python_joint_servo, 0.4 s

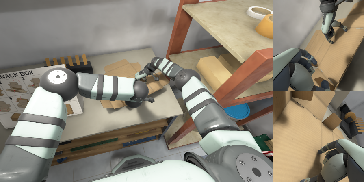R joints 83 15 40 33 2 -55 -99, 625 -154 13, 0 1 -100, 18 98 1, 48, tips 13 -2 104, 12 79 105, 5 37 61, -9 34 55. L joints 100 -9 72 96 84 32 20, 466 -63 110, 9 3 -100, -100 -3 -9, 28, tips 12 -11 91, 13 -67 91, 5 -37 63, -9 -34 56. Torso joints 748. Base. Head -13 55. Camera 122 -17 671, 55 -13 -82, -22 -98 0
right.servo_j([1.453, 0.253, 0.701, 0.569, 0.032, -0.955, -1.730])
right.gripper.move(0.048)
right.move_thumb(0.013, -0.002, 0.104)
right.move_index(0.012, 0.079, 0.105)
right.move_middle(0.005, 0.037, 0.061)
right.move_ring(-0.009, 0.034, 0.055)
left.servo_j([1.742, -0.163, 1.253, 1.675, 1.465, 0.566, 0.347])
left.gripper.move(0.028)
left.move_thumb(0.012, -0.011, 0.091)
left.move_index(0.013, -0.067, 0.091)
left.move_middle(0.005, -0.037, 0.063)
left.move_ring(-0.009, -0.034, 0.056)
torso.move(0.748)
base.move(0.000, 0.000, 0.000)
head.move(-0.224, 0.964)

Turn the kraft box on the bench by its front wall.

right.servo_j([1.432, 0.245, 0.702, 0.547, 0.031, -0.963, -1.731])
right.gripper.move(0.044)
right.move_thumb(0.013, 0.000, 0.104)
right.move_index(0.012, 0.078, 0.106)
right.move_middle(0.005, 0.037, 0.060)
left.servo_j([1.765, -0.370, 1.075, 1.453, 1.335, 0.337, 0.501])
torso.move(0.747)
